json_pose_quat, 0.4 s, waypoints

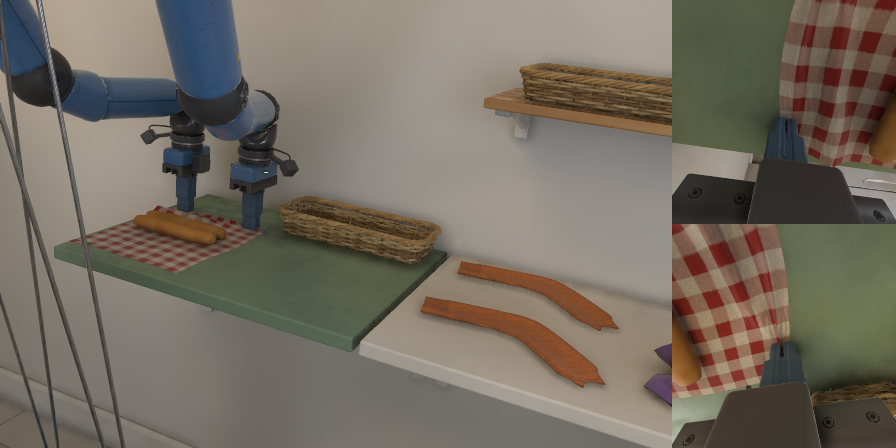R 573 -28 793, 1 1 -100, 100 1 1, 2. L 572 135 793, 0 0 -100, -100 -1 0, 1. Base. Camera -546 -754 1234, 86 41 -31, 46 -88 10
{"right": {"position": [0.573, -0.028, 0.793], "rotation": [0.000, -0.705, -0.710, -0.005], "gripper": 0.002}, "left": {"position": [0.572, 0.135, 0.793], "rotation": [0.001, -0.712, 0.702, 0.000], "gripper": 0.001}, "base": [0.000, 0.000, 0.000]}

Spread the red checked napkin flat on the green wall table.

{"right": {"position": [0.568, -0.029, 0.799], "rotation": [0.000, -0.705, -0.709, -0.002], "gripper": 0.004}, "left": {"position": [0.568, 0.135, 0.801], "rotation": [0.000, -0.712, 0.702, 0.003], "gripper": 0.005}}
